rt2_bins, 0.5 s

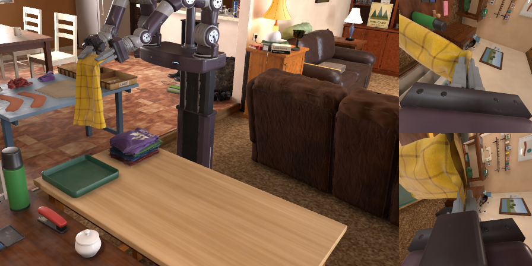R 616 -63 1321, 90 22 -38, 39 -4 92, 7. L 618 45 1332, 90 -24 -37, 37 -4 93, 7. Base. Camera 1645 1269 1711, -75 -52 -40, -58 81 5

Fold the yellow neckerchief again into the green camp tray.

0 128 126 130 124 127 128 244 128 127 128 123 129 130 237 128 128 128
